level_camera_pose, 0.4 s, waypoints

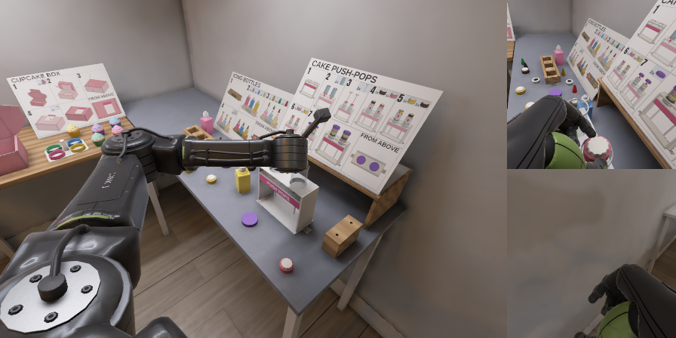R 668 366 -18, 24 80 56, 92 0 -40, 26, tips 15 18 124, 15 75 126, 6 43 74, -10 40 66, -21 39 59. L 125 394 543, 54 76 36, 55 1 -84, 16, tips 15 -25 124, 15 -68 125, 7 -44 67, -10 -42 59, -22 -40 54. Base. Head 42 38. Camera 1414, 0 61 79, 100 0 0
R667592245524580556592500460026t500500500i500500500m500500500r500500500l500500500 L531599386554576536555501416016t500500500i500500500m500500500r500500500l500500500 B500500500 E500500

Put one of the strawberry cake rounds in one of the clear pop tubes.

Rt500499500m499500500 L531599386554576536555501416024t500507501i500493500m500500501r500500501l500500501 E499500
